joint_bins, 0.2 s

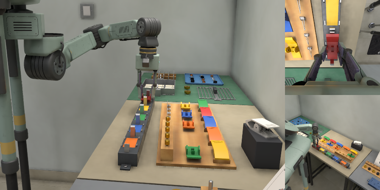R joints -59 101 73 126 70 97 41, 589 -37 64, -1 0 -100, -94 35 1, 34. Torso joints 579. Base. Camera 287 -1147 350, 24 94 -25, 97 -25 1

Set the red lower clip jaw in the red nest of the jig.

128 128 129 128 129 128 128 0 128 128 128 128
